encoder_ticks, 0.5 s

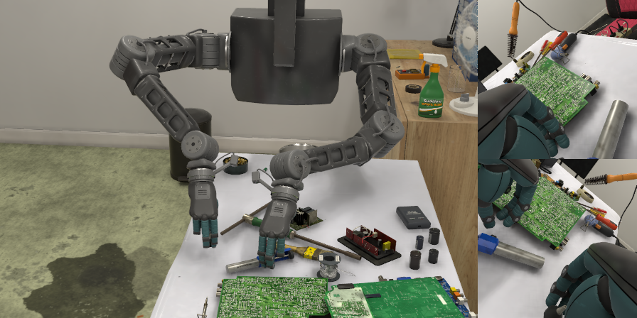R joints 102 31 -125 87 -114 38 -115, 658 -140 44, 0 1 -100, 99 17 0, 13, tips 15 33 124, 23 60 125, 6 61 124, -10 44 56. L joints 61 9 -61 62 28 -60 40, 720 6 35, 10 -2 -99, -98 17 -10, 11, tips 15 -34 124, 24 -60 125, 6 -59 125, -10 -40 66. Torso joints 216. Camera 1985 87 820, -91 -11 -39, -12 99 0
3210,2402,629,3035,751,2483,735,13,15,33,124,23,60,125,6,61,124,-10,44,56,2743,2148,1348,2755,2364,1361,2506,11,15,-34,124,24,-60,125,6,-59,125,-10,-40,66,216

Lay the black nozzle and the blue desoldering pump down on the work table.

3178,2391,623,3014,718,2464,750,0,16,45,120,23,53,123,6,56,122,-10,44,56,2743,2168,1355,2815,2364,1320,2518,34,15,-22,124,24,-71,125,6,-71,125,-10,-40,66,216
